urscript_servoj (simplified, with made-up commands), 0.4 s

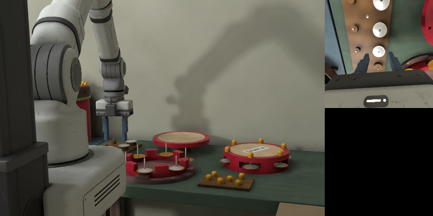R joints -8 49 93 0 38 6, 642 85 64, 1 0 -100, 4 -100 0, 50. Torso joints 511. Base. Camera -736 -436 397, 95 25 -16, 25 -97 -2
servoj([-0.1448, 0.8566, 1.6176, 0.0030, 0.6567, 0.1000])
rq_move(139)
set_torso([0.511])
set_base([0.000, 0.000, 0.0000])

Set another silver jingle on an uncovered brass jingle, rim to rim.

servoj([-0.1459, 0.8766, 1.6225, 0.0036, 0.6308, 0.1003])
